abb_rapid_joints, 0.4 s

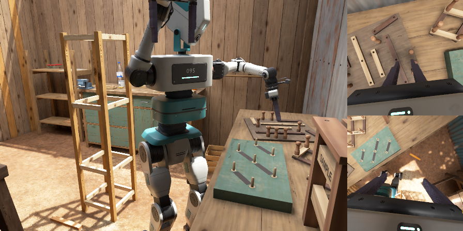R joints 164 -18 147 63 25 111 160, 405 -241 543, 0 0 -100, 0 -100 0, 128. L joints 87 119 -93 130 -105 75 51, 273 529 126, 22 17 -96, 62 -78 1, 39. Torso joints 369. Base. Camera 1126 -659 515, -83 48 -27, 50 87 -1
T_ROB_R: MoveAbsJ [164.4,-18.1,146.8,62.8,25.3,111.3,159.8], vmax, fine, tool0;
T_ROB_R: g_MoveTo 128.0;
T_ROB_L: MoveAbsJ [87.4,118.7,-92.6,129.6,-104.6,74.9,51.5], vmax, fine, tool0;
T_ROB_L: g_MoveTo 39.5;
Set_torso [369.3];
Set_base [0.0,0.0,0.0];

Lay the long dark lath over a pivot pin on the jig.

T_ROB_L: MoveAbsJ [87.0,120.2,-97.0,126.2,-107.8,74.2,61.8], vmax, fine, tool0;
Set_base [-0.1,0.0,0.0];
